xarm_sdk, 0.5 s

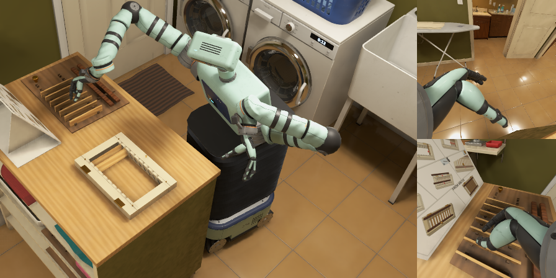R 646 -304 101, 55 33 -77, 17 -94 -29, 7, tips 13 25 104, 13 53 105, 6 37 62. L 370 398 255, 72 2 -69, 26 -93 25, 81, tips 13 10 103, 18 -89 104, 3 -89 105. Base. Camera 1101 1128 1505, -43 -52 -74, -83 55 10
right.set_servo_cartesian([646.5, -303.6, 100.6, -159.6, -35.0, -1.8])
right.set_gripper_position(79)
right.move_thumb(12.6, 25.0, 104.1)
right.move_index(12.9, 53.2, 105.2)
right.move_middle(5.6, 37.0, 61.8)
left.set_servo_cartesian([370.4, 397.6, 255.3, 160.1, -42.7, 29.5])
left.set_gripper_position(850)
left.move_thumb(12.7, 10.3, 103.3)
left.move_index(17.8, -89.0, 104.3)
left.move_middle(3.4, -89.5, 105.3)
base.move(0.0, 0.0, 0.0)

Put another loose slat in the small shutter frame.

right.set_servo_cartesian([651.0, -425.6, 97.3, -174.0, -37.6, 6.6])
right.set_gripper_position(83)
right.move_thumb(12.7, 24.8, 104.2)
right.move_index(12.4, 52.7, 105.1)
right.move_middle(5.5, 36.5, 62.2)
left.set_servo_cartesian([370.2, 397.3, 255.5, 160.1, -42.7, 29.5])
base.move(0.0, 0.2, 0.0)
